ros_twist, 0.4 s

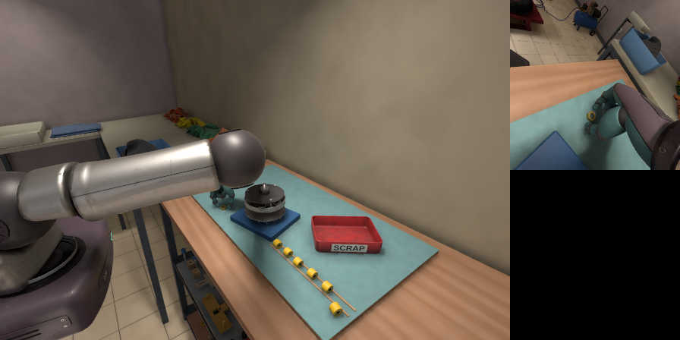R 465 302 29, 0 -1 -100, -69 72 -1, 17, tips 15 24 124, 15 69 126, 6 44 72, -10 41 64, -22 40 58. Base. Camera 273 -457 502, 35 84 -41, 92 -40 -3

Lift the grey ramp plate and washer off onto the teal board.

twist: {linear: {x: 0.003, y: -0.006, z: 0.072}, angular: {x: 0.00, y: 0.00, z: 0.00}}
gripper: {position: 0.019}
thumb: {thumb_x: 0.000, thumb_y: -0.005, thumb_z: 0.000}
index: {index_x: 0.000, index_y: 0.006, index_z: 0.000}
middle: {middle_x: 0.001, middle_y: -0.001, middle_z: 0.003}
ring: {ring_x: 0.000, ring_y: 0.000, ring_z: 0.004}
little: {little_x: 0.002, little_y: -0.003, little_z: 0.002}
cmd_vel: {linear: {x: 0.000, y: 0.000}, angular: {z: 0.000}}
